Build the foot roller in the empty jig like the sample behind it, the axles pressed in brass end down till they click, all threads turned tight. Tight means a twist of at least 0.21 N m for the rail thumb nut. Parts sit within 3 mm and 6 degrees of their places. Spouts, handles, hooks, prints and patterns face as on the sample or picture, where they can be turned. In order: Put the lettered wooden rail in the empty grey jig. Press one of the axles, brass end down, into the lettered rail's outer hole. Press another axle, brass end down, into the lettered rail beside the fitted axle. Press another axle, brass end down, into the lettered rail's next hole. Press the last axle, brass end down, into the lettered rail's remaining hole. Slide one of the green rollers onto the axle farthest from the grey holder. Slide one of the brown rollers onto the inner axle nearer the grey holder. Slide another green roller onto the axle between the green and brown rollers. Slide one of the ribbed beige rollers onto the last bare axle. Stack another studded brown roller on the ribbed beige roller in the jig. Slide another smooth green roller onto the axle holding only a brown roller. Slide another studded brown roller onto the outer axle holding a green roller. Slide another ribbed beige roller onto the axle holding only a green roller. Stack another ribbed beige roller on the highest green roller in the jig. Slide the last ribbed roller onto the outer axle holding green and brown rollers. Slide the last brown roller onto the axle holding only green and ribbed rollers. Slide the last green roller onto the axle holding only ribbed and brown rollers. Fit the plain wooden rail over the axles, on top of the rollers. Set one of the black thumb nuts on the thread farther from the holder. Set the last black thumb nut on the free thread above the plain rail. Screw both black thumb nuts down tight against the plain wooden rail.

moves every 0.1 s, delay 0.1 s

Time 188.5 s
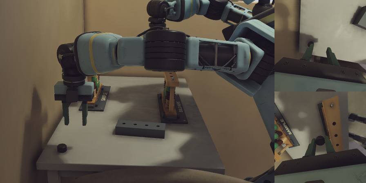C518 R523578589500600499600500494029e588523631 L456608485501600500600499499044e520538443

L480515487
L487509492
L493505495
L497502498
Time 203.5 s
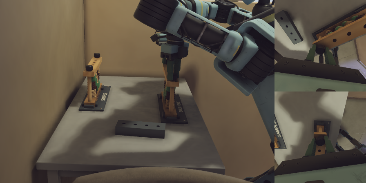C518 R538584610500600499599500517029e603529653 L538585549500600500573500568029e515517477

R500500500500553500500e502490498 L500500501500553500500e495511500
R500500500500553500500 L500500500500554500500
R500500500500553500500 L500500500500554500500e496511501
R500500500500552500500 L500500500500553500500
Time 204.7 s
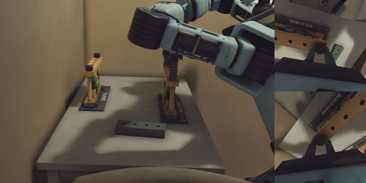C518 R538584610500600499439499421029e605517648 L538585549500600500489500401029e510529478

R500500500500552500500 L500500500500553500500
R500500500500553500500 L500500500500553500500e498508501
R500500501500553500500 L500500500501553500500
R500500501500552500500e501485489 L500500500501553500500e498509500
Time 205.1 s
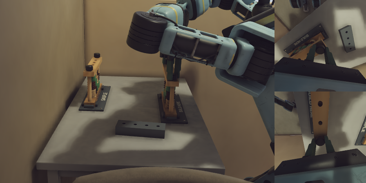C518 R538584610500600500401500489029e605512645 L538585549500600500421500439029e509532478

R500500501500552500500 L500500500500553500500
R500500501500547500500e500491493 L500500500500548500500e498508501
R500500500501536500500e500500500 L500500500500537500500
R500500500500523500500 L500500500500523500500
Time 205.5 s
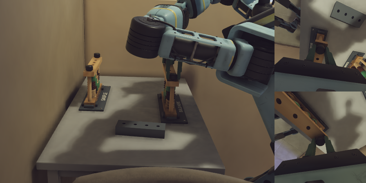C518 R538584610500600500419500558029e606507641 L538585549500600500400500509029e509536479

R500500500500510500500
hold
hold
R501499500500500500510 L500500500500500500510
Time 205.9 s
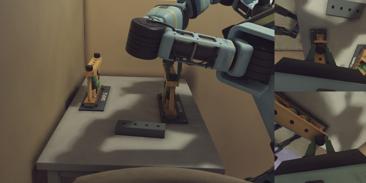C518 R538584610500600500428500569029e605507641 L538585549500600500402500522029e508537479

R501499500500500500508 L500500500500500500508
R500500500
hold
R500500500500498500500 L500500500500498500500
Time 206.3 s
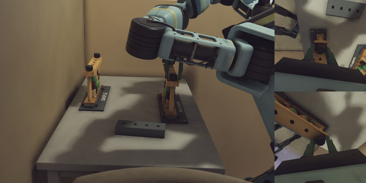C518 R538584610500600500428500569037e606507642 L538585549500600500402500522037e508537479

R500500500500488500500 L500500500500489500500
R500500500500476500500 L500500500500477500500
R500500500500463500500 L500500500500463500500e501495499
R500500500500453500500 L500500500500453500500
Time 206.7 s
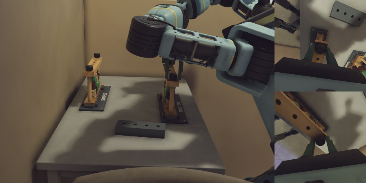C518 R538584610500600500412500548037e605509643 L538585549500600500400500497037e509535479

R500500500500448500500 L500500500500448500500e501495499
R499500500500447500500 L500499500500447500500
R499500500500447500500 L500500500500447500500e501495499
R500500500500446500500 L500500500500447500500
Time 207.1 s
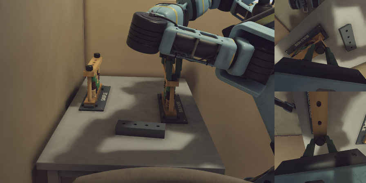C518 R538584610500600500404500472037e605514647 L538585549500600500432500427037e509532478

R500500500500447500500 L500500500500447500500
R500501500500446500500e499509505 L500500500500446500500e503492499
R500500500500447500500 L500500500500447500500
R500500499500447500500 L500500500500447500500e502493499
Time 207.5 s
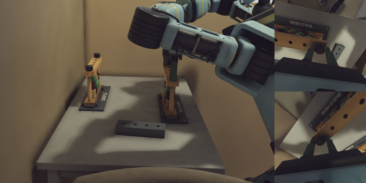C518 R538584610500600500455500411037e604519649 L538585549500600500506500400037e510529478

R500500500500447500500 L500499500500447500500
R500500500500446500500 L500500500500447499500e502494499
R500500500500447500500 L500500500500447500500
R500500499500447500500 L500500500500447500500e503492501
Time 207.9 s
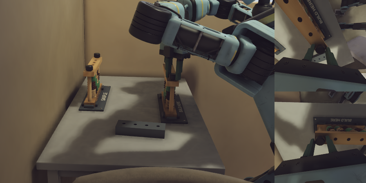C518 R538583610500600499534500406037e604524651 L538585549501600500576499435037e511526477

R500501500500447500500 L500500500500447500500
R500500500500447500500e500507502 L500500500500447499500e503492500
R500500501500446500500 L500500500500447500500
R500500500500447500500 L500500500500447500500e504490500
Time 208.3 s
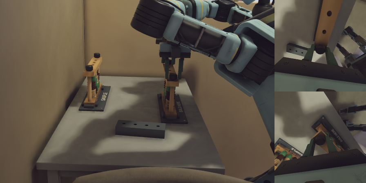C518 R538584610500600499591500459037e603528652 L538585549501600500600499510037e513522477

R500500500500447500500 L501500500500446500500
R500500500500446500500 L500500500500446500500e504491500
R500500500500447500500 L500500500500448500500
R500500500500446500500e499504500 L500500500500447499500e504491500
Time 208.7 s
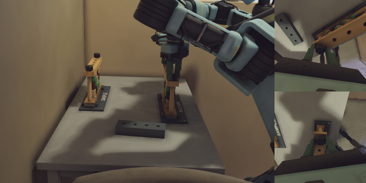C518 R538584610500600499592501539037e603531653 L538585549500600500561500579037e515517477

R500500500500447500500 L500499500500447500500
R500501499500448500500 L500500500500448500500e505489500
R500501500500457499500 L500500500500458500500
R500500500501470500500 L500500500500470500500
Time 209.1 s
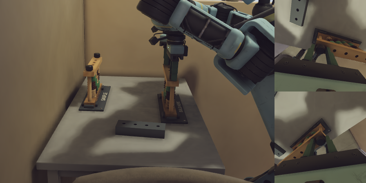C518 R538584610500600499538501592037e603534654 L538585549501600500488500599037e517512478

R500500500500485500500 L500500500500484500500
R500499500500495500500
hold
hold
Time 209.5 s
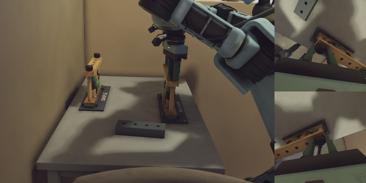C518 R538584610500600499519501598037e602535654 L538585549501600500468501595037e518510478

R500501500500500500480 L500500500500500500480
hold
hold
hold
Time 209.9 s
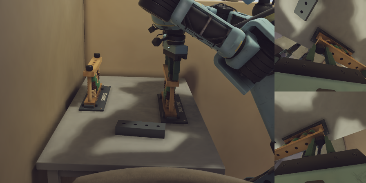C518 R538584610500600500519500598029e602535654 L538585549501600500468501595029e518510478

R500500500500502500500 L499500500500502500500
R500500500500511500500 L499500500500511500500
R500500500500523500500 L500500500500523500500e496508499
R500500500500537500500 L500500500500537500500
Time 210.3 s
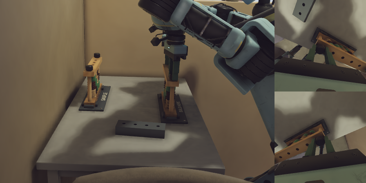C518 R538584610500600500530500595029e602535654 L538585549501600500480501598029e518510478

R500500499500548500500e502491499 L500500500500548500500
R500500499500553500500 L500500501500553500500
R500500499500554500500 L500500501501554500500e494513499
R500500499500553500500 L500500501500552500500
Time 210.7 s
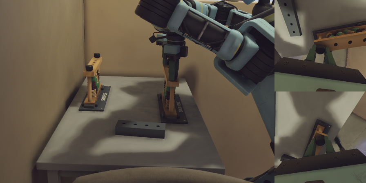C518 R538584610500600499586500551029e603532653 L538585549501600500549500587029e516515477

R500500499500553500500 L500500501500553500500e494513500
R500500499500553500500 L500500501500554500500
R500500499500553500500e503491499 L500500501500554500500
R500500499500553501500 L500500501500553500500
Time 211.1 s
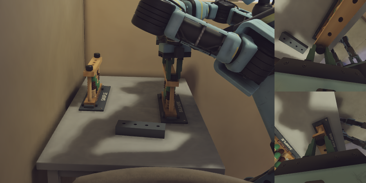C518 R538584610500600499596500473029e603530653 L538585549500600500597500524029e513520477

R499500499500553501500 L500500501500553500500e496510501
R499500499500553500500 L500500501500553500500
R499500499500553501500e502489497 L500500501500553500500e496511501
R499500500500553501500 L500500501500553500500
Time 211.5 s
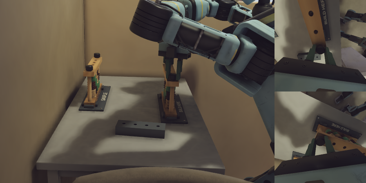C518 R538584610500600499547499412029e604526652 L538585549500600500584500446029e512524477

R499500500500553501500 L500500501500553500500
R499500500500554500500 L500500501500553500500e497509501
R499500500500553500500e501487494 L500500501500552500500
R499500500500553500500 L500500500500553500500
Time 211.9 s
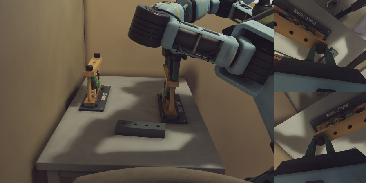C518 R538584610500600499468499405029e604522651 L538585549500600500520500402029e511528478

R500500500500553500500 L500500500500553500500e498507501
R500500501500554500500 L500500500500554500500
R500500501500553500500 L500500500500553500500e498508501
R500500501500553500500 L500500500500553500500
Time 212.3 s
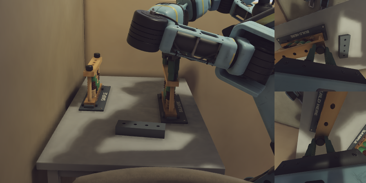C518 R538584610500600499409500458029e605517648 L538585549500600500443500418029e510531478

R500500501500554500500e501486492 L500500500500554500500e499508501
R500500501500553500500 L500500500500553500500
R500500501500552500500 L500500500500551500500e498509501
R501500501500542500500 L500500500500542500500
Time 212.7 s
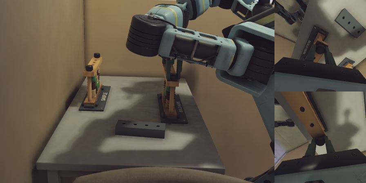C518 R538584610500600500407500537029e605511645 L538585549500600500401500485029e509534478

R501500501500530500500 L500500500500530500500
R500500501500516500500 L500500500500516500500
R500500501
hold
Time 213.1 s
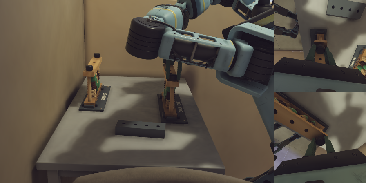C518 R538584610500600500427500569029e606508642 L538585549500600500403500523029e508536479

hold
R500500501500500500510 L500500500500500500510
R500500501500500500508 L500500500500500500508
hold
hold
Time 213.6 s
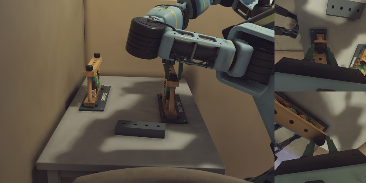C518 R538584610500600500428500569037e606508642 L538585549500600500403500523037e508536479

R500500499500493500500 L500500500500494500500
R500500500500482500500 L500500500500483500500e500499499
R500500500500469500500 L500500500500469500500
R500500500500457500500 L500500500500457500500e501496500
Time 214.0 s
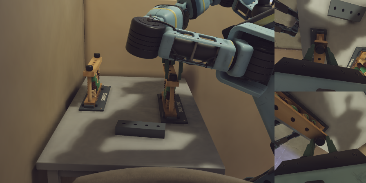C518 R538584610500600500419500559037e606509643 L538585549500600500401500511037e509536479

R500500500500449500500 L500500500500450500500
R500500500500446500500 L500500500500447500500e501494498
R500501500500447500500 L500500500500446500500
R500500500501447500500e499509505 L500500500500447500500e502493499
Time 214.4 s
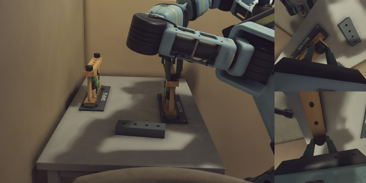C518 R538584610500600499401500490037e605515647 L538585549500600500418500442037e509533478

R500500499501446500500 L500499500500447500500
R500500499500445500500 L500500500500446500500e502493501
R500500500500446500500 L500500500500446500500
R499500501500446500500 L500501500500446499500e502494499
